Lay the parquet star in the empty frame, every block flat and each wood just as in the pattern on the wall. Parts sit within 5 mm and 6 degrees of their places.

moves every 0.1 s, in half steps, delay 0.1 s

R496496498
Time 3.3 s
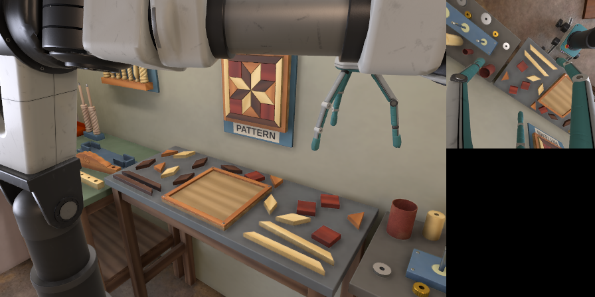C523 R562562408500600500414500551175t500404700i583548700m417548700e547500319

B502503499
B507512495
B514524490
R489496508 B520536485
B526545482
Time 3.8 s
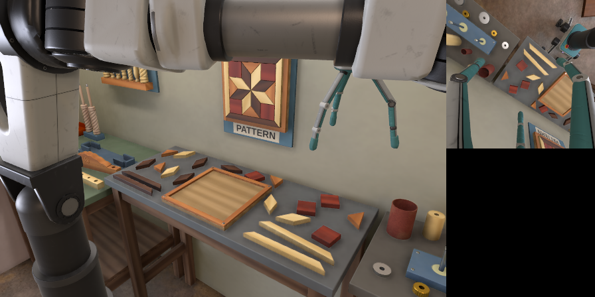C523 R561562411499600500415499553175t500404700i583548700m417548700e544500322

B530552480
B532555478
B532555477
B531551478
B528546481
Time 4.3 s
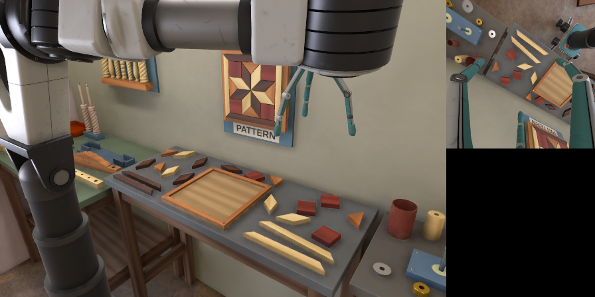C523 R546561429500600500419500559175t500404700i583548700m417548700e525500340

B524538484
B518529488
R504500493 B511517492
hold
hold
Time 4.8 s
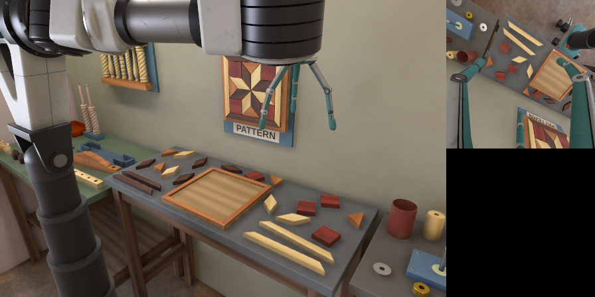C523 R540561439500600500422500563175t500404700i583548700m417548700e513500351

hold
hold
hold
hold
hold
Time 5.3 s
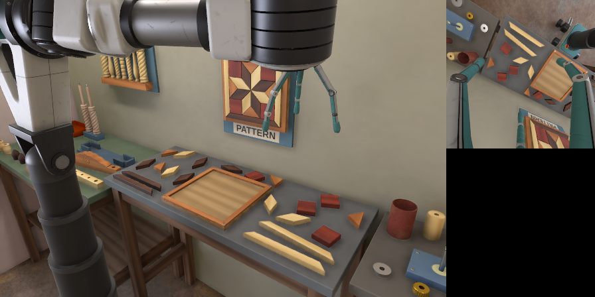C523 R542562438500600500422500563175t500404700i583548700m417548700e513500351

hold
hold
hold
R496492498t500501500i499500500m501500500
R495484502500504500500t500507500i494497500m506497500
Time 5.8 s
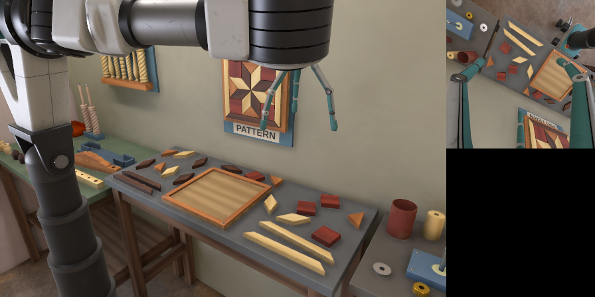C523 R541562439500600500422500563175t500404700i583548700m417548700e513500352

R485478506500514500500t500512500i490494500m510494500
R475478512500524500500t500511500i490494500m510494500
R454482521500534500500t500511500i491494500m509494500
R437488532500542500500t500511500i491494500m509494500
R418492542500546500500t500511500i491495500m509495500
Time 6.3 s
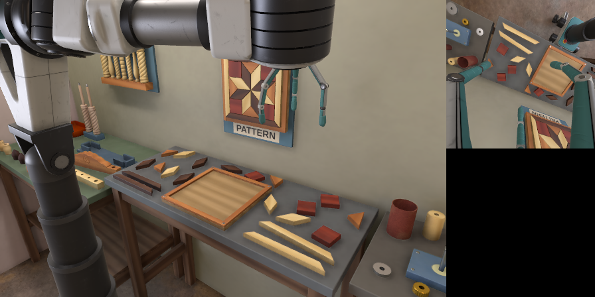C523 R537559440500600500431500572147t500420700i569540700m431540700e513499353

R405496548500546500500t500511500i490495500m510495500
R399496552500546500500t500511500i490495500m510495500
R396498553500546500500t500511500i490495500m510495500
R399498552500546500500t500511500i491494500m510494500
R404498550500548500500t500511500i490494500m510494500
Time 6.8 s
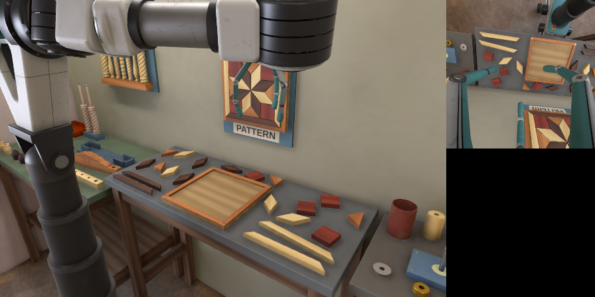C523 R520558450500600500456500590111t500439700i554531700m446531700e516501359

R420496543500548500500t500511500i490494500m510494500
R436496533500546500500t500512500i490494500m510494500
R457496520502538501500t500512500i490494500m510494500e505498516
R474498511502528501500t500512500i490494500m510494500e501494503
Rt500502500i498499500m502499500
